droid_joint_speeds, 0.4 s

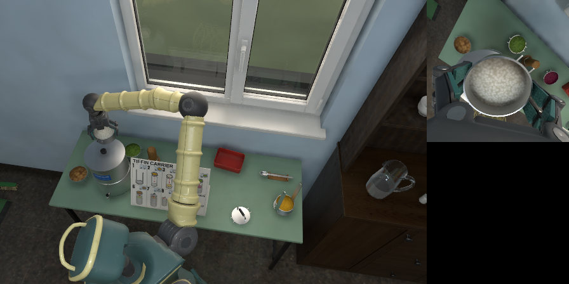R joints 145 40 34 102 127 71 66, 728 -293 390, 1 0 -100, -49 -87 0, 103. Torso joints 646. Base. Camera -316 11 1735, 40 -41 -82, -68 -73 4

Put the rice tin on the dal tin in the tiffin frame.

[0.00, 0.00, 0.00, 0.00, 0.00, 0.00, 0.00, 0.17, 0.000, 0.000, 0.000, -0.022]
